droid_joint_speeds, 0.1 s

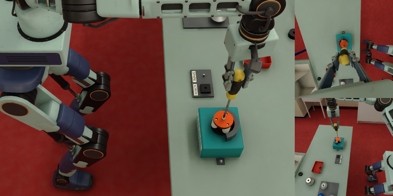R joints 59 57 74 64 -54 92 -101, 563 -272 1058, -1 0 -100, -98 -20 1, 31. Torso joints 342. Base. Camera 337 -857 1891, 1 54 -84, 100 0 1

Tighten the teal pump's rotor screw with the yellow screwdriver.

[-0.03, 0.04, -0.02, -0.07, 0.01, 0.04, -0.10, 0.83, 0.000, 0.000, 0.000, 0.00]
